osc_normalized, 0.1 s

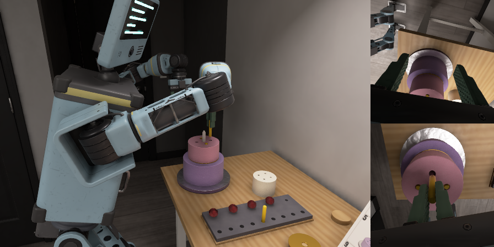R 464 39 1121, 0 0 -100, 22 -98 0, 11. L 403 287 1156, 0 -16 -99, 100 0 0, 70. Base. Camera 72 -913 1478, 27 91 -33, 96 -29 -1

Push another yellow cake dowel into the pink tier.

[0.000, 0.000, -0.025, 0.000, 0.000, 0.000, 0.85, 0.000, 0.000, 0.000, 0.000, 0.000, 0.000, -0.27, 0.000, 0.000, 0.000]
